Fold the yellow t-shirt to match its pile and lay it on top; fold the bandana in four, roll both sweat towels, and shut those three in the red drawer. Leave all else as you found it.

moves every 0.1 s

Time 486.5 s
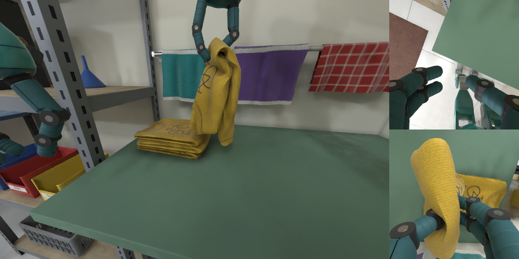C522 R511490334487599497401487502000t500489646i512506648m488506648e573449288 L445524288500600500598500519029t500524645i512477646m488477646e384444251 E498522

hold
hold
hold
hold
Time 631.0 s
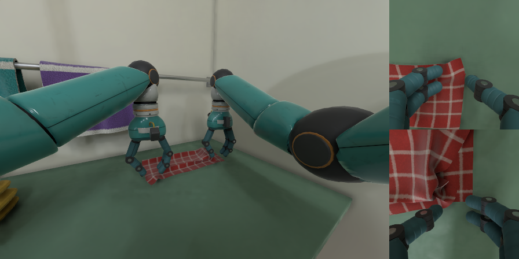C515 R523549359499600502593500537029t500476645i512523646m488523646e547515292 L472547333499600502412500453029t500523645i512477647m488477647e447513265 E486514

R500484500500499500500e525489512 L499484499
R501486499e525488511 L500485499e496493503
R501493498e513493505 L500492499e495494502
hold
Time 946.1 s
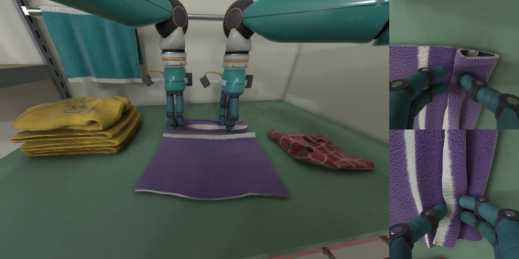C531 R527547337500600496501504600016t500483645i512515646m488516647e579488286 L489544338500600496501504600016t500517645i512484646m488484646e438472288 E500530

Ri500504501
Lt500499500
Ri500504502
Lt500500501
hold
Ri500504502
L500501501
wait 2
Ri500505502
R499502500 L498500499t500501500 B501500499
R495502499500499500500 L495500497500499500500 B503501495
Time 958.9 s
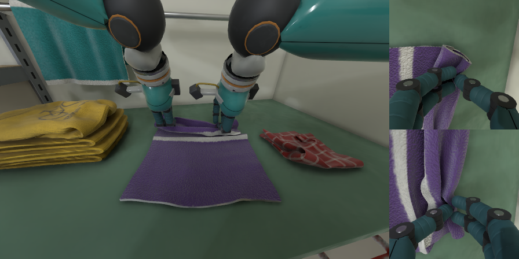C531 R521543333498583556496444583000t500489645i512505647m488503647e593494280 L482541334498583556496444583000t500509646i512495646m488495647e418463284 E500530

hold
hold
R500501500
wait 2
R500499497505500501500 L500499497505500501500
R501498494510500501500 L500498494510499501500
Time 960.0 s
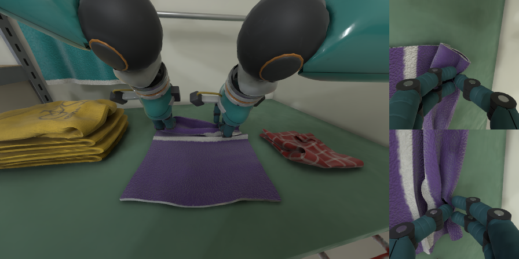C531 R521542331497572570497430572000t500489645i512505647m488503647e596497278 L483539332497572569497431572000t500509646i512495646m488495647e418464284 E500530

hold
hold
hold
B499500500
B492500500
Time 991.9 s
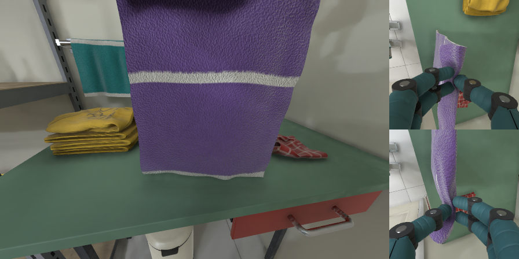C524 R526470302498596529495471596002t500488645i512507646m488507647e598434273 L488473299499596529495471596000t500509645i512492645m488494647e416425269 E500524

R500511516 L499511516
R499508517 L499508518
R499507517 L499507518e502503503
R499507517 L499506517501500500500
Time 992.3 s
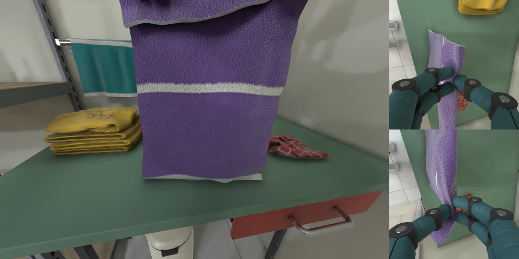C525 R526474309498596528495472596002t500488645i512507646m488507647e597437275 L488477307499596528495472596000t500509645i512492645m488494647e417427271 E500524

R499506517 L499506517
R499506518 L499507518
R499507518 L499508518
R500508518 L499507517
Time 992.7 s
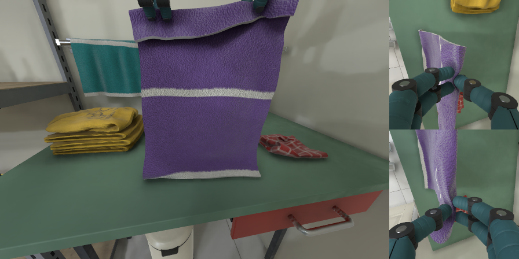C525 R525477316498596528495472596002t500488645i512507646m488507647e595439277 L487480314499596529495471596000t500509645i512492645m488494647e418430273 E500524

R500507517 L499507517
R499508516 L499508517
R499509516 L499510516
R500510516 L499510515
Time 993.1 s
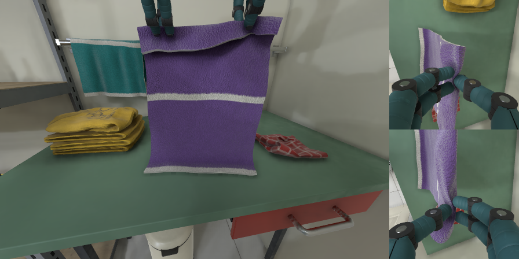C525 R525481324498596528495472596002t500488645i512507646m488507647e593442279 L487484321499596529495471596000t500509645i512492645m488494647e420433275 E500524

R500511516500500500500 L499511515500499500500
R499511514 L500511514
R499512514499500500500 L499512514499500500500
R500512514 L499512514
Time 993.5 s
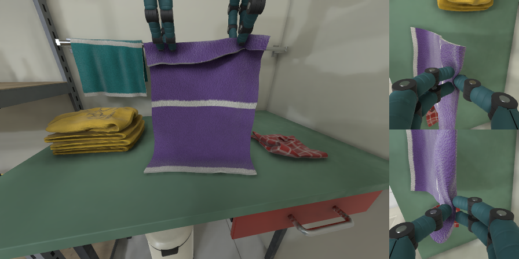C525 R525486330498596528495472596002t500488645i512507646m488507647e590445281 L487489328499596528495472596000t500509645i512492645m488494647e421437278 E500524

R499512514e495504503 L499513514e505505503
R499512514500500500500 L499513513500500500500
R500513513 L499512512
R500515513499500500500 L500515512499500500500
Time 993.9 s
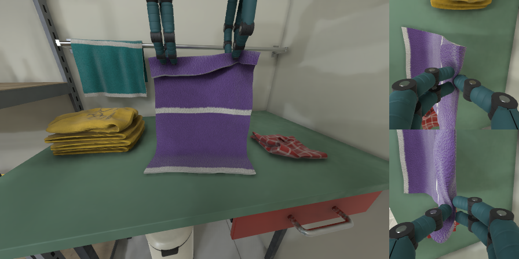C524 R524492336498596527495473596002t500488645i512507646m488507647e588448283 L486495334499596527495473596000t500509645i512492645m488494647e423440279 E500524

R500514513 L500514513
R499513512 L499513513
R499514512500500500500 L499513512500500500500
R500514512 L500514511
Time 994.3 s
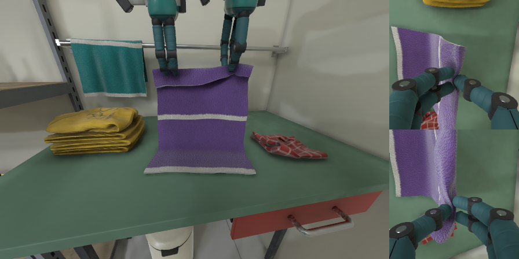C525 R524498342499597526495474596002t500488645i512507646m488507647e585452285 L486501339499597526495474596000t500509645i512492645m488494647e426444282 E500524

R500514512 L500514512499500500500
R499513512499500500500 L499514512
R499514512 L499515512
R499514512 L499514512
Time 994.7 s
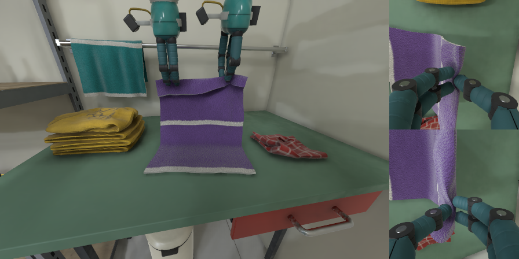C525 R524505347499597525495475597002t500488645i512507646m488507647e582456286 L486507344499597525495475597000t500509645i512492645m488494647e428449283 E500524

R500514512 L500514511500500500500
R500515512 L499514511
R500515512 L499515512
R499514512499500500500 L499515512499500500500
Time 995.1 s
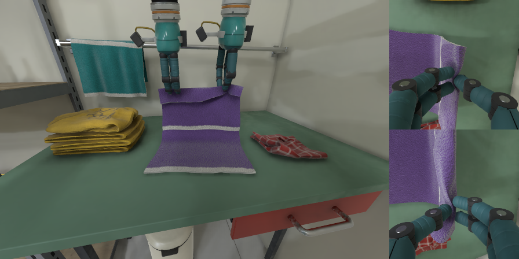C525 R524511352499597525495475597002t500488645i512507646m488507647e579460288 L485513349499597525495475597000t500509645i512492645m488494647e431453285 E500524

R499514512 L499514511
R499514511 L500514511
R500514511 L500515512
R499515512 L500515511e509507502
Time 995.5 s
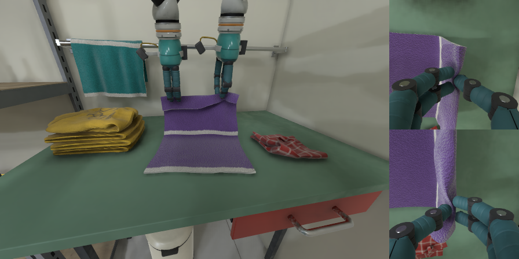C525 R523517357499597524495476597002t500488645i512507646m488507647e574463289 L485520354499597524495476597000t500509645i512492645m488494647e435458287 E500524

R499515512 L499515511
R499515511 L499514512
R500514511 L499515512
R500514511 L500514510
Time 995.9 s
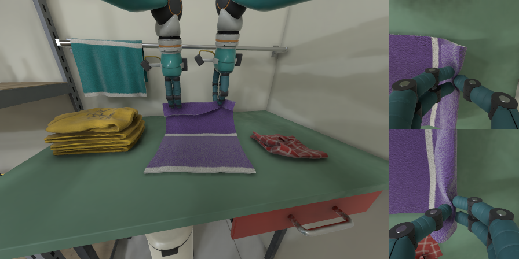C525 R523524362499597524495476597002t500488645i512507646m488507647e569467290 L485526360499597523495477597000t500509645i512492645m488494647e440463288 E500524

R500508507 L500508506
hold
R500499500 L500500500
hold
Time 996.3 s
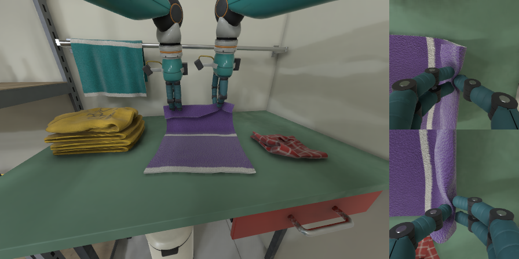C525 R523526364499597524495476597002t500488645i512507646m488507647e567469290 L485528361499597524495476597000t500509645i512492645m488494647e441464288 E500524

hold
hold
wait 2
R500500499 B501500500
R499500498 L499500498 B502500500
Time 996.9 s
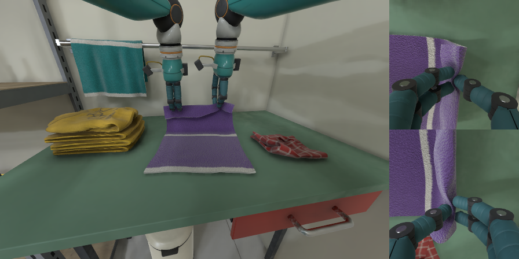C524 R523526364499597524495476597002t500488645i512507646m488507647e568469290 L485528361499597524495476597000t500509645i512492645m488494647e441464288 E500524

R499500496e505496500 L499500496 B504500500
R499500494e507495499 L498500494 B506499499
R499500492 L498500492 B508499499
R499500490 L499499490 B510499499
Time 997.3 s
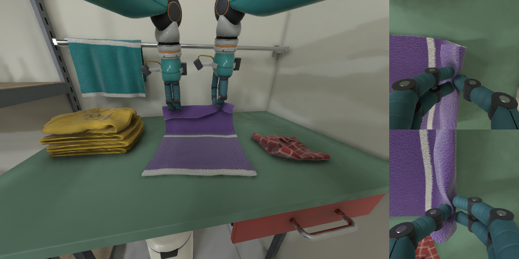C524 R522526361499597524495476597002t500488645i512507646m488507647e570467290 L484528358499597524495476597000t500509645i512492645m488494647e438463288 E500524

R499501489 L498501489500499500500 B512499499
R498500488500499500500 L498500488 B513499499
R498500487 L498500487 B514499499
R498500485 L498499485 B515499499
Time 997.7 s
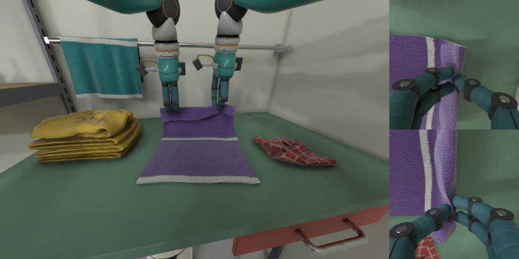C525 R522526356499597524494476597002t500488645i512507646m488507647e575467289 L484528353499597524494476597000t500509645i512492645m488494647e432461287 E500524

R498500484 L498500484 B515499499
R498501485 L497500485e489492497 B516499499
R497501485 L497500485 B516498498
R498500485 L498499485 B515498498
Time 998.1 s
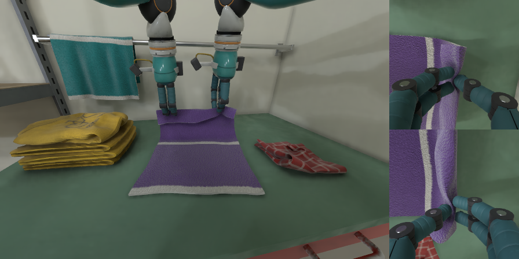C525 R520526349499597524494475597002t500488645i512507646m488507647e579466288 L482528346499597524494475597000t500509645i512492645m488494647e427459285 E500524

R499500486 L498500485 B514499499
R498500486 L498499486 B513499499
R497500488 L497499488 B512499499
R499500489 L498500490 B511499499
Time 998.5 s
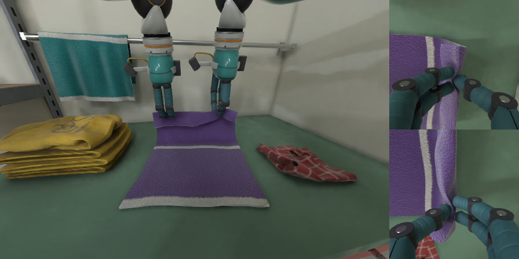C525 R520526343499597524494476597002t500488645i512507646m488507647e582466288 L482528340499597524494476597000t500509645i512492645m488494647e423457284 E500524

R499500491 L499500491 B510499499
R499500493500499500500 L499500493500499500500 B508499500
R499499495 L499500495 B505500500
R500499496 L499499496 B503500500
